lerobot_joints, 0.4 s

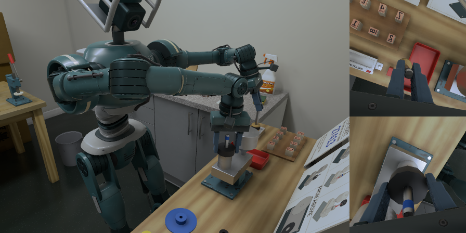R joints 106 5 -108 80 -71 78 123, 465 36 153, 0 0 -100, -79 -61 0, 55. L joints 84 67 -71 120 -106 92 59, 462 300 206, 39 7 -92, 16 -99 0, 11. Torso joints 442. Base. Camera 738 -570 573, -56 71 -43, 78 62 1
{"right_j1.pos": 106.4, "right_j2.pos": 4.8, "right_j3.pos": -107.5, "right_j4.pos": 80.0, "right_j5.pos": -70.7, "right_j6.pos": 77.9, "right_j7.pos": 123.3, "right_grip.pos": 50, "left_j1.pos": 84.1, "left_j2.pos": 66.8, "left_j3.pos": -71.1, "left_j4.pos": 119.6, "left_j5.pos": -105.8, "left_j6.pos": 91.7, "left_j7.pos": 59.4, "left_grip.pos": 10, "t1.pos": 441.7, "forward.pos": 0.0, "left.pos": 0.0, "turn_left.pos": 0.0}

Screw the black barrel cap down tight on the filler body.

{"right_j1.pos": 107.1, "right_j2.pos": 5.2, "right_j3.pos": -108.4, "right_j4.pos": 81.0, "right_j5.pos": -70.2, "right_j6.pos": 76.7, "right_j7.pos": 134.2, "right_grip.pos": 41, "left_j1.pos": 84.2, "left_j2.pos": 66.8, "left_j3.pos": -71.0, "left_j4.pos": 119.7, "left_j5.pos": -105.7, "left_j6.pos": 91.8, "left_j7.pos": 59.5, "left_grip.pos": 0, "t1.pos": 441.8, "forward.pos": -0.1, "left.pos": 0.1, "turn_left.pos": 0.0}
